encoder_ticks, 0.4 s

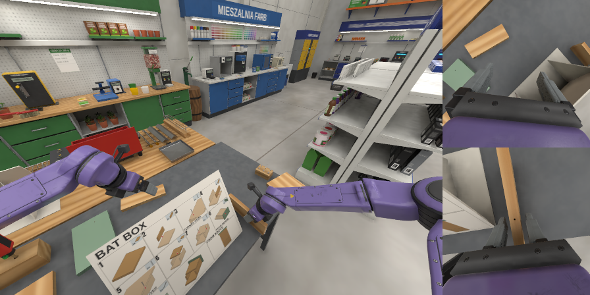R joints 114 40 44 114 72 42 19, 498 -128 51, 27 25 -93, 69 -72 1, 40. L joints 123 79 72 127 60 93 10, 474 284 257, 43 -7 -90, -19 -98 -2, 94. Torso joints 798. Base. Head 0 35. Camera 138 0 671, 82 0 -58, 0 -100 0
3344,2508,2547,3342,2869,2526,2261,40,3447,2949,2872,3499,2726,3111,2160,94,798,0,0,2048,2050,2450

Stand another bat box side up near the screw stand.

3343,2509,2549,3340,2875,2527,2256,40,3437,2956,2862,3493,2715,3107,2189,94,799,0,0,2048,2050,2450
